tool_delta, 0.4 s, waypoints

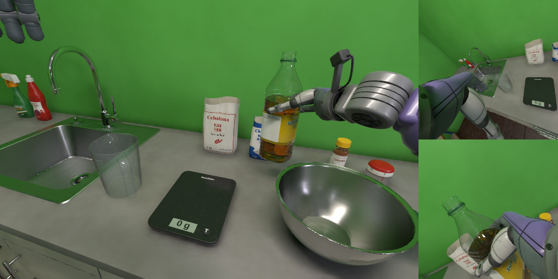R 182 162 508, -72 41 56, 63 4 78, 71, tips 14 -1 125, 21 85 125, 4 85 125, -12 85 122. L -161 -6 188, 0 100 0, 45 0 -89, 96, tips 15 12 123, 21 -106 124, 4 -106 125, -13 -107 122. Camera 1307, 0 46 89, 100 0 0

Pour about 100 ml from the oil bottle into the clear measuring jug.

R538413544523492505485t502520502i500482498m501489498r500495499 L500500500
